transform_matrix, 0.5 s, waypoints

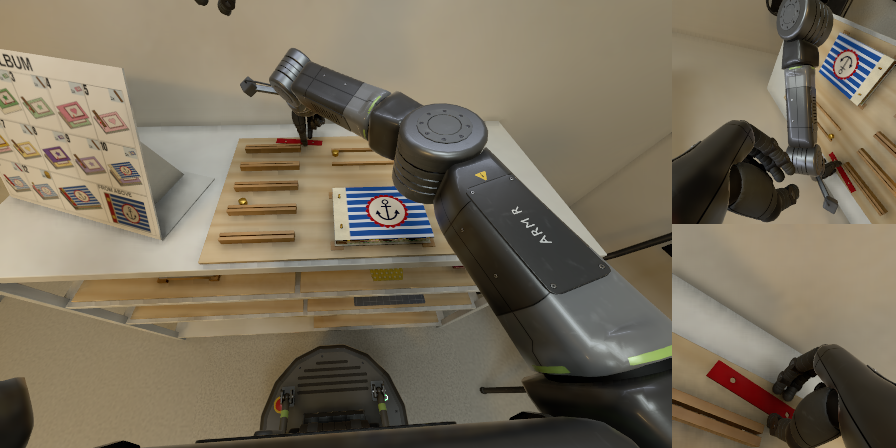R 713 49 885, 0 0 -100, 99 -14 0, 20, tips 15 29 124, 24 64 125, 7 64 125, -10 40 66, -22 39 60. L 508 118 1209, 55 15 -82, -3 99 16, 10, tips 15 -35 124, 21 -59 126, 4 -59 125, -12 -60 122, -28 -62 109. Base. Head -3 47. Camera 143 -3 1270, 57 -4 -82, -5 -100 1
right matrix: 0.137 0.991 -0.002 0.713 0.991 -0.137 -0.002 0.049 -0.002 -0.002 -1.000 0.885; gripper: 0.020; thumb: 0.015 0.029 0.124; index: 0.024 0.064 0.125; middle: 0.007 0.064 0.125; ring: -0.010 0.040 0.066; little: -0.022 0.039 0.060
left matrix: -0.835 -0.035 0.549 0.508 0.060 0.986 0.154 0.118 -0.547 0.161 -0.821 1.209; gripper: 0.010; thumb: 0.015 -0.035 0.124; index: 0.021 -0.059 0.126; middle: 0.004 -0.059 0.125; ring: -0.012 -0.060 0.122; little: -0.028 -0.062 0.109
base: 0.000 0.000 0.000
head: -0.054 0.821

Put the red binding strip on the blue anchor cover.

right matrix: 0.137 0.991 -0.001 0.713 0.991 -0.137 -0.002 0.050 -0.002 -0.001 -1.000 0.882; gripper: 0.011; thumb: 0.015 0.033 0.124; index: 0.024 0.059 0.125; middle: 0.007 0.059 0.125; little: -0.021 0.040 0.060
left matrix: -0.835 -0.035 0.550 0.507 0.060 0.986 0.153 0.118 -0.548 0.161 -0.821 1.209; index: 0.021 -0.059 0.125
